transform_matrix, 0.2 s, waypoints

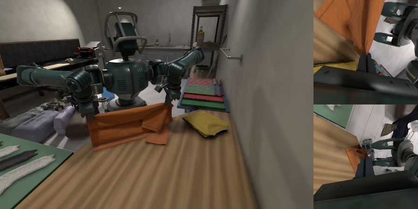R 378 -265 966, -41 2 -91, -91 5 41, 3. L 395 113 963, -41 3 -91, -91 5 41, 4. Base. Camera 1012 -235 1300, -81 38 -44, 42 91 -1
right matrix: -0.049 -0.909 -0.413 0.378 -0.999 0.046 0.016 -0.265 0.005 0.413 -0.911 0.966; gripper: 0.003
left matrix: -0.052 -0.911 -0.409 0.395 -0.999 0.046 0.025 0.113 -0.004 0.410 -0.912 0.963; gripper: 0.004
base: 0.000 0.000 0.000

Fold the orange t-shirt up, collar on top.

right matrix: -0.049 -0.905 -0.422 0.364 -0.999 0.046 0.018 -0.265 0.003 0.422 -0.907 0.965; gripper: 0.002
left matrix: -0.052 -0.906 -0.419 0.381 -0.999 0.046 0.026 0.113 -0.004 0.420 -0.907 0.962; gripper: 0.002
